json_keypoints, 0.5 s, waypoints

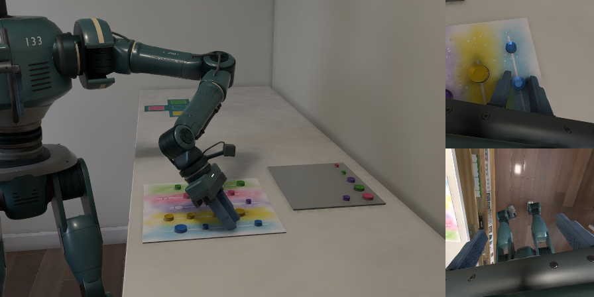R 347 -61 281, 0 0 -100, 0 -100 0, 110. L 496 383 19, 39 43 -82, 75 -66 1, 28. Base. Camera 1334 -53 510, -85 42 -33, 45 90 0
{"right": {"points": [347.3, -60.7, 400.8, 347.4, 4.4, 280.8, 347.2, -125.6, 280.7]}, "left": {"points": [449.6, 331.8, 116.5, 514.2, 367.4, 18.8, 478.2, 399.4, 18.6]}, "base": [0.0, 0.0, 0.000]}

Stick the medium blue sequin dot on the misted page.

{"right": {"points": [347.3, -60.7, 401.0, 347.4, 4.4, 281.1, 347.2, -125.6, 280.9]}, "left": {"points": [449.1, 332.1, 128.9, 513.9, 367.7, 31.3, 477.9, 399.7, 31.0]}}
